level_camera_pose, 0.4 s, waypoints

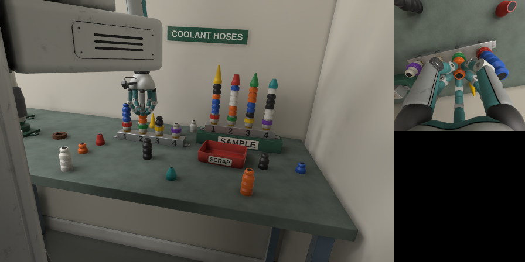R -202 248 906, 0 100 1, -20 -1 98, 18, tips 0 -18 145, 17 -6 146, 10 13 146, -10 13 146, -17 -5 147. Base. Camera 1231, 2 33 94, 100 -6 0
R450562476500600501480499598018t500500500i500500500m500500500r500500500l500500500 B500500500

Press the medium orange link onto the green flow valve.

R449561476500600500480500598049t500485500i515495500m509513500r491513500l485496500
